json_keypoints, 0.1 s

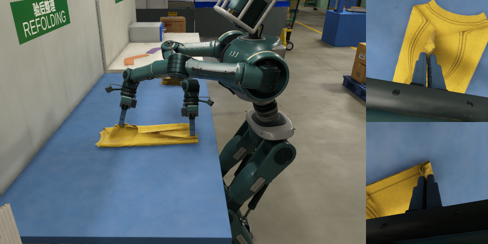R 286 61 838, 2 43 -90, 2 90 43, 3. L 595 2 881, 28 29 -91, 7 -96 -28, 5. Base. Camera 451 1260 1477, -9 -90 -43, -99 11 -1
{"right": {"points": [283.9, 9.0, 946.3, 285.9, 50.6, 833.1, 286.4, 71.7, 843.3]}, "left": {"points": [561.1, -32.5, 991.1, 595.9, -9.4, 878.0, 594.1, 14.1, 884.9]}, "base": [0.0, 0.0, 0.000]}

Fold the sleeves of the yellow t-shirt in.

{"right": {"points": [282.9, 0.9, 939.2, 284.9, 47.9, 828.4, 285.4, 65.6, 837.7]}, "left": {"points": [558.3, -46.9, 973.4, 595.9, -22.6, 861.3, 593.5, 2.8, 869.2]}, "base": [-0.2, 0.1, 0.000]}
